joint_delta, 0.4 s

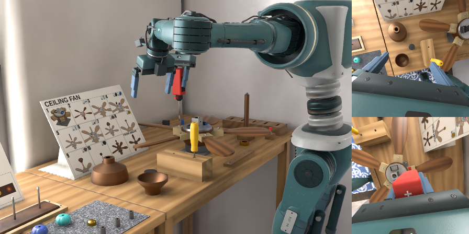R joints 89 18 -92 52 103 -79 -57, 611 -102 1056, 0 26 -96, 100 -1 0, 42. L joints 103 74 -101 119 87 -71 20, 447 297 1102, 31 -15 -94, -42 -91 0, 110. Torso joints 504. Base. Camera -422 1430 1358, 55 -80 -23, -83 -56 -1

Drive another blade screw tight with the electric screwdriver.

R482496500492491514494490 L500501500501500500500501 B500500500
